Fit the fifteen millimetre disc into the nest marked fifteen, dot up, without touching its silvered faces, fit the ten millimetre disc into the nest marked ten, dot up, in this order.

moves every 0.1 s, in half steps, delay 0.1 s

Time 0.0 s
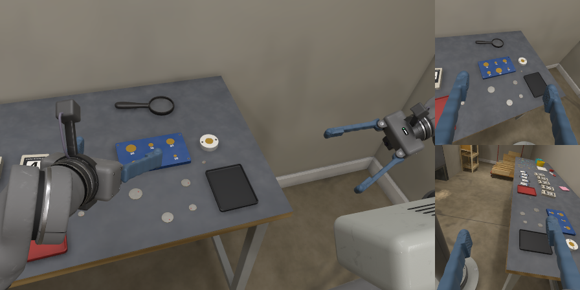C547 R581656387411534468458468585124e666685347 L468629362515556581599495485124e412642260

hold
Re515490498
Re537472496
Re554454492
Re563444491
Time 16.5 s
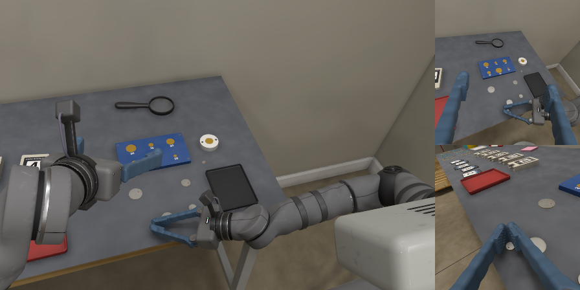C547 R479710373408537516517500598000e618670382 L468629362515556582599495485124e412642260

R526504497
R526504497
R526504495
R526504495
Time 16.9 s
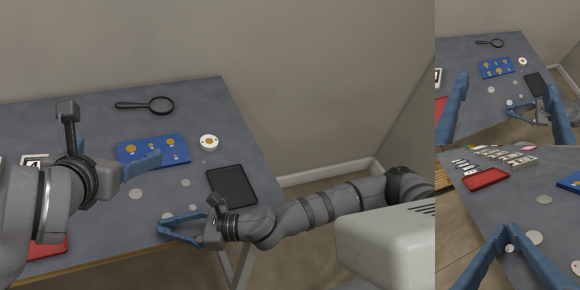C547 R483710372408537516517500598000e622670382 L468629362515556582599495485124e412642260

R524504496
R524504496
R519504497
R515504498
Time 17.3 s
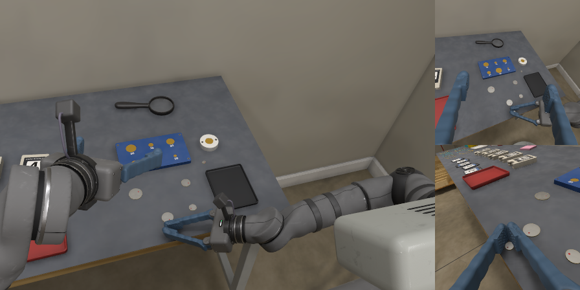C547 R487710371408537516517500598000e625669382 L468629362515556581599495485124e412642260

hold
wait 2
R502502501
R500500500
R499498498501498498500
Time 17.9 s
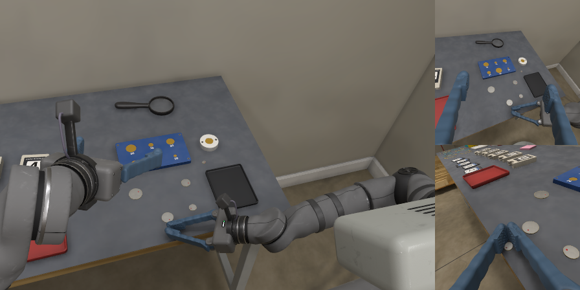C547 R488710371408537516517500598000e627669382 L468629362515556581599495485124e412642260

R495494496501494498500
R493494494500482500500
R493494494500472500500
R498498493500462500500
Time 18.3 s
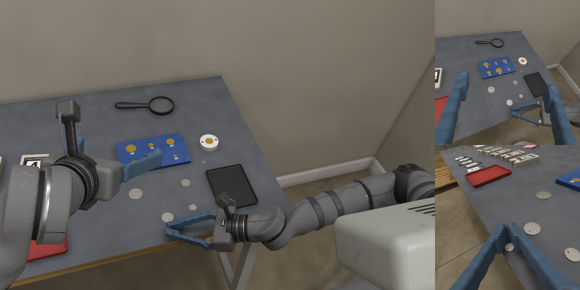C547 R487709370408538513514500599000e626667383 L468629362515556581599495485124e412642260

R500498492500456500500
R503498490500454500500
R502498492500454500500
R502498492500460500500
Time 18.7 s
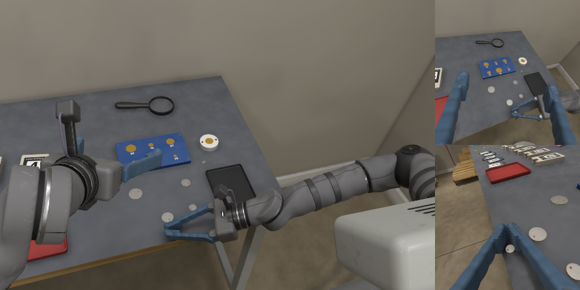C547 R487709369408537490489500599000e624656389 L468629362515556581599495485124e412642260

R502498494500470500500
R501500496499482498500
R501500498
hold
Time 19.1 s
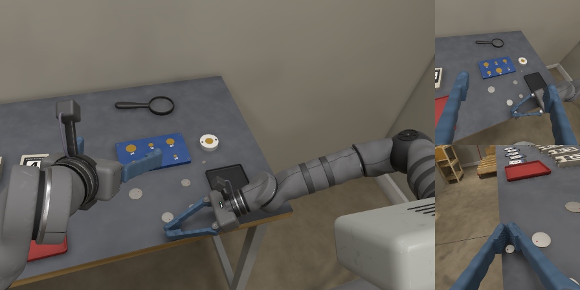C547 R488709368411537472470500595000e620648392 L468629362515556581599495485124e412642260

R499500498500498500500
R500500500
hold
hold
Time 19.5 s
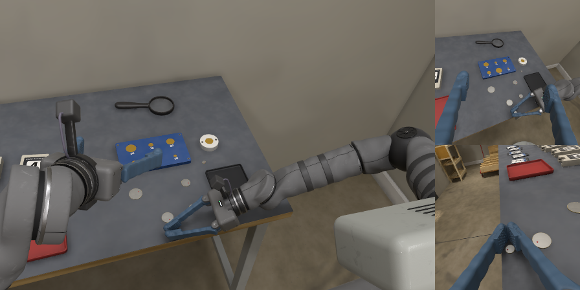C547 R487709368412538471469500595000e619647392 L468629362515556581599495485124e412642260

R500502500
R502504501
R502506501
R502508501
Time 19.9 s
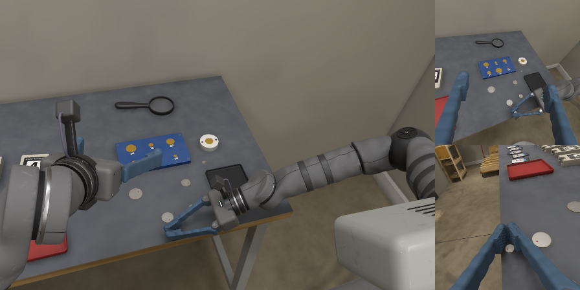C547 R488709368412538471469500595000e620647392 L468629362515556581599495485124e412642260

hold
R500506500
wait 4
R502504501
R504504501
R510504503
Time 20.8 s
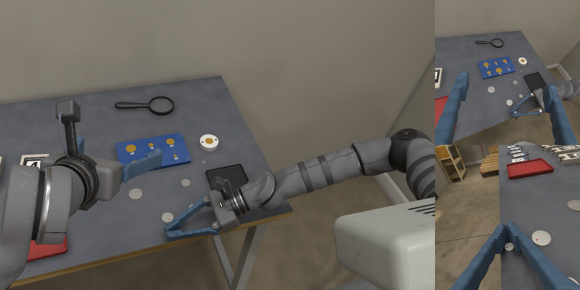C547 R488710368412537471469500595000e620648392 L468629362515556581599495485124e412642260

R515504506
R521504508
R524504509
R526504510
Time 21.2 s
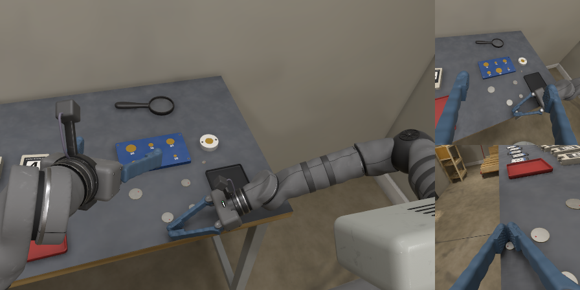C547 R490710369412537471469500595000e621648392 L468629362515556582599495485124e412642260

R526504510
R526504510
R526504510
R524504509
